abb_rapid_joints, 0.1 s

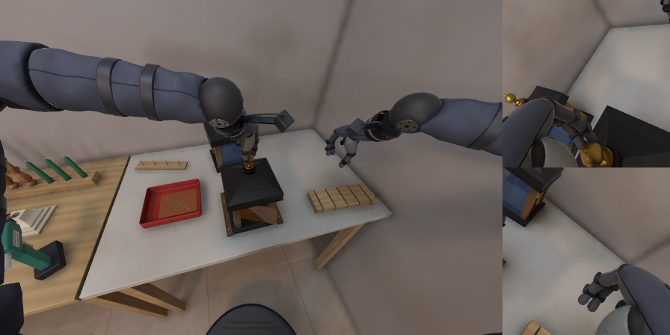R joints 127 64 -124 116 81 -54 40, 527 -263 242, 0 1 -100, 97 26 0, 40, tips 15 19 125, 23 74 125, 6 74 125, -10 40 66, -22 39 60. L joints 121 26 -105 115 78 -67 79, 490 7 278, 0 0 -100, -97 26 0, 23, tips 15 -27 124, 23 -65 125, 7 -65 125, -10 -41 57, -22 -41 52. Torso joints 696. Base. Head 0 45. Camera 132 0 590, 71 0 -71, 0 -100 0
T_ROB_R: MoveAbsJ [127.5,64.3,-123.6,116.0,81.5,-53.5,40.1], vmax, fine, tool0;
T_ROB_R: g_MoveTo 40.1;
T_ROB_R: Set_thumb [15.0,19.2,124.6];
T_ROB_R: Set_index [23.4,74.5,125.1];
T_ROB_R: Set_middle [6.3,74.2,125.1];
T_ROB_R: Set_ring [-9.8,40.5,66.4];
T_ROB_R: Set_little [-21.6,39.3,59.9];
T_ROB_L: MoveAbsJ [120.6,25.5,-105.0,114.6,77.8,-67.4,79.1], vmax, fine, tool0;
T_ROB_L: g_MoveTo 22.6;
T_ROB_L: Set_thumb [14.8,-27.4,124.3];
T_ROB_L: Set_index [23.5,-64.9,125.0];
T_ROB_L: Set_middle [7.0,-65.1,125.0];
T_ROB_L: Set_ring [-9.6,-41.4,57.1];
T_ROB_L: Set_little [-21.6,-40.7,51.9];
Set_torso [695.6];
Set_base [0.0,0.0,0.0];
Set_head [0.1,44.8];

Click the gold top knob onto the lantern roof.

T_ROB_R: Set_thumb [15.2,19.1,124.3];
T_ROB_R: Set_index [23.3,74.7,125.1];
T_ROB_R: Set_middle [6.3,74.4,124.9];
T_ROB_R: Set_ring [-9.6,40.5,65.8];
T_ROB_R: Set_little [-21.4,39.3,60.0];
T_ROB_L: MoveAbsJ [120.7,25.5,-104.9,114.5,77.9,-67.4,79.0], vmax, fine, tool0;
T_ROB_L: g_MoveTo 6.8;
T_ROB_L: Set_thumb [15.8,-37.2,122.3];
T_ROB_L: Set_index [22.6,-59.9,124.0];
T_ROB_L: Set_middle [6.0,-62.1,124.0];
T_ROB_L: Set_ring [-10.1,-42.3,58.6];
T_ROB_L: Set_little [-21.5,-41.0,53.6];
Set_head [0.1,44.9];
